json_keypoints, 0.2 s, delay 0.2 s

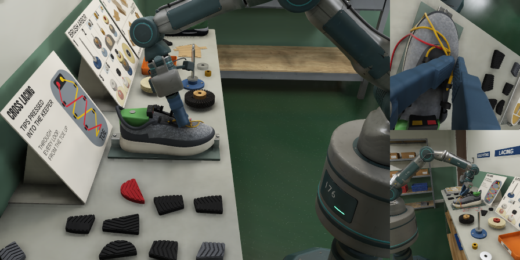R 568 -196 956, -25 40 -88, 24 91 34, 3. Base. Camera 849 650 1502, -29 -79 -54, -94 34 2
{"arm": {"points": [597.9, -243.9, 1062.0, 565.1, -207.1, 951.9, 570.6, -185.7, 959.9]}, "base": [0.0, 0.0, 0.000]}

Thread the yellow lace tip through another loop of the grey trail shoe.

{"arm": {"points": [599.0, -250.4, 1059.1, 568.1, -207.5, 950.8, 573.7, -186.8, 959.9]}}
